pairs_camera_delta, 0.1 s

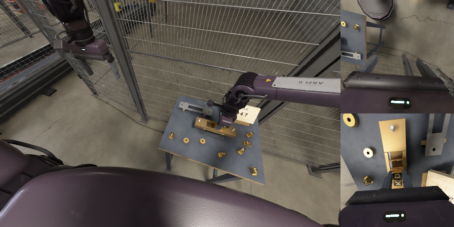R 264 63 619, 0 57 82, 32 -78 54, 25. L -270 -161 459, 0 57 82, -98 -16 11, 110. Base. Camera 623, 0 -57 -82

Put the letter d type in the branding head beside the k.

R: position x=+0 y=+0 z=+0 rotation rx=+0.0 ry=-0.1 rz=-0.2 grip=-25 | L: position x=+0 y=+0 z=+0 rotation rx=+0.0 ry=+0.1 rz=+0.0 | base forward=+0 left=+0 turn_left=+0.0
